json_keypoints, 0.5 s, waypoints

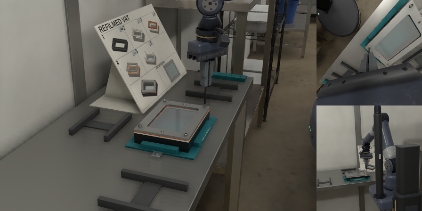R 471 113 989, 0 0 -100, 51 86 1, 4. Base. Camera 220 1150 1382, 33 -85 -40, -94 -35 -1
{"arm": {"points": [470.2, 112.4, 1109.0, 464.6, 102.4, 989.0, 477.0, 123.4, 989.1]}, "base": [0.0, 0.0, 0.000]}

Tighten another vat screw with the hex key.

{"arm": {"points": [469.9, 113.0, 1099.1, 462.4, 107.1, 979.1, 478.4, 119.1, 979.1]}, "base": [0.0, -0.2, 0.000]}
